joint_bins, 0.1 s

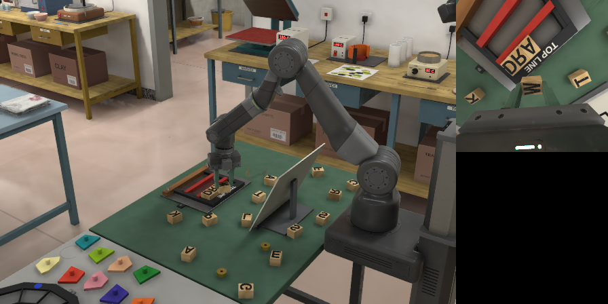R joints -15 49 83 2 47 52, 593 77 84, 3 3 -100, -62 -79 -4, 41. Torso joints 533. Base. Camera -433 1418 1024, 54 -72 -43, -81 -59 -2

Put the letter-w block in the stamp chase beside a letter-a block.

132 130 123 130 132 82 69 128 128 128 128
